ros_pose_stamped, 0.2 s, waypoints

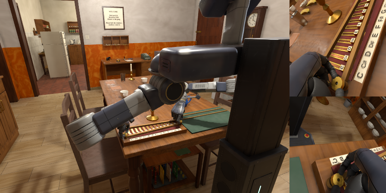R 419 -69 810, 0 0 -100, -66 75 0, 11, tips 18 28 106, 18 64 108, 7 44 68, -10 40 61, -21 39 55. L 400 311 810, 0 1 -100, -78 62 1, 10, tips 18 -28 106, 18 -64 108, 7 -43 68, -10 -40 61, -21 -40 54. Base. Camera -413 464 1375, 88 -30 -36, -33 -94 -1
right_pose: {position: {x: 0.4189, y: -0.0686, z: 0.8102}, orientation: {x: 0.355, y: -0.935, z: 0.001, w: 0.002}}
right_gripper: {position: 0.0106}
right_thumb: {thumb_x: 0.0175, thumb_y: 0.0281, thumb_z: 0.1065}
right_index: {index_x: 0.0179, index_y: 0.0638, index_z: 0.1076}
right_middle: {middle_x: 0.0066, middle_y: 0.0437, middle_z: 0.0684}
right_ring: {ring_x: -0.0098, ring_y: 0.0400, ring_z: 0.0612}
right_little: {little_x: -0.0209, little_y: 0.0393, little_z: 0.0549}
left_pose: {position: {x: 0.3996, y: 0.3108, z: 0.8096}, orientation: {x: -0.436, y: 0.900, z: 0.003, w: 0.001}}
left_gripper: {position: 0.0103}
left_thumb: {thumb_x: 0.0178, thumb_y: -0.0283, thumb_z: 0.1063}
left_index: {index_x: 0.0176, index_y: -0.0640, index_z: 0.1078}
left_middle: {middle_x: 0.0066, middle_y: -0.0432, middle_z: 0.0684}
left_ring: {ring_x: -0.0097, ring_y: -0.0401, ring_z: 0.0605}
left_little: {little_x: -0.0206, little_y: -0.0399, little_z: 0.0544}
base: {forward: 0.0000, left: 0.0000, turn_left: 0.000}

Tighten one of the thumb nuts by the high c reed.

right_pose: {position: {x: 0.4195, y: -0.0693, z: 0.8088}, orientation: {x: 0.189, y: -0.982, z: 0.000, w: 0.001}}
right_gripper: {position: 0.0000}
right_thumb: {thumb_x: 0.0183, thumb_y: 0.0341, thumb_z: 0.1040}
right_index: {index_x: 0.0190, index_y: 0.0567, index_z: 0.1050}
right_middle: {middle_x: 0.0066, middle_y: 0.0437, middle_z: 0.0663}
right_ring: {ring_x: -0.0099, ring_y: 0.0401, ring_z: 0.0599}
right_little: {little_x: -0.0207, little_y: 0.0392, little_z: 0.0534}
left_pose: {position: {x: 0.4000, y: 0.3090, z: 0.8090}, orientation: {x: -0.269, y: 0.963, z: 0.000, w: -0.001}}
left_gripper: {position: 0.0000}
left_thumb: {thumb_x: 0.0173, thumb_y: -0.0333, thumb_z: 0.1038}
left_index: {index_x: 0.0190, index_y: -0.0555, index_z: 0.1043}
left_middle: {middle_x: 0.0066, middle_y: -0.0432, middle_z: 0.0663}
left_ring: {ring_x: -0.0097, ring_y: -0.0406, ring_z: 0.0583}
left_little: {little_x: -0.0207, little_y: -0.0398, little_z: 0.0527}
